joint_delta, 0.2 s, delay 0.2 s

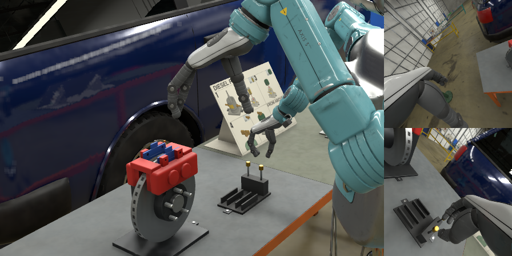R joints 16 98 -67 122 3 -39 110, 301 -481 157, 0 0 -100, 91 -41 0, 23, tips 15 28 124, 24 66 125, 6 66 125. L joints 102 63 -47 107 83 -110 39, 420 342 608, 0 0 -100, -100 0 0, 96, tips 15 12 123, 21 -106 124, 4 -106 125. Torso joints 411. Base. Camera 377 1236 923, 8 -93 -36, -100 -7 -4

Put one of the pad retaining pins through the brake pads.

R498484496485490499503501t500499500m500500500
